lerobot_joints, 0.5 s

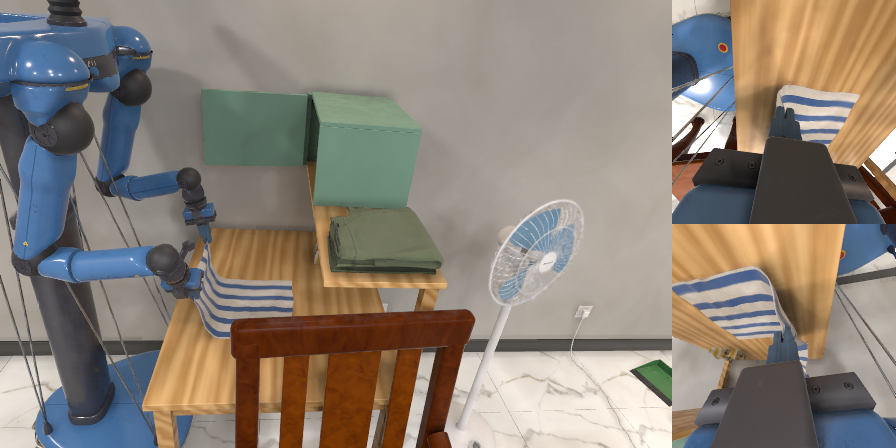R joints 9 -28 131 32 -96 89, 301 -132 150, 18 51 -84, -98 9 -16, 2. L joints -23 -27 139 -5 -100 112, 292 146 165, 22 0 -98, 98 1 22, 2. Torso joints 726. Base. Camera 528 -1119 932, 14 87 -47, 99 -10 10
{"right_j1.pos": 9.1, "right_j2.pos": -27.5, "right_j3.pos": 130.7, "right_j4.pos": 32.1, "right_j5.pos": -95.6, "right_j6.pos": 88.8, "right_grip.pos": 2, "left_j1.pos": -22.9, "left_j2.pos": -27.0, "left_j3.pos": 138.6, "left_j4.pos": -4.9, "left_j5.pos": -99.8, "left_j6.pos": 112.2, "left_grip.pos": 2, "t1.pos": 726.3, "forward.pos": 0.0, "left.pos": 0.0, "turn_left.pos": 0.0}

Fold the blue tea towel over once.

{"right_j1.pos": 8.3, "right_j2.pos": -29.2, "right_j3.pos": 129.8, "right_j4.pos": 30.6, "right_j5.pos": -94.9, "right_j6.pos": 87.8, "right_grip.pos": 0, "left_j1.pos": -24.5, "left_j2.pos": -29.3, "left_j3.pos": 137.4, "left_j4.pos": -4.8, "left_j5.pos": -98.1, "left_j6.pos": 114.0, "left_grip.pos": 1, "t1.pos": 726.4, "forward.pos": 0.0, "left.pos": -0.1, "turn_left.pos": 0.0}
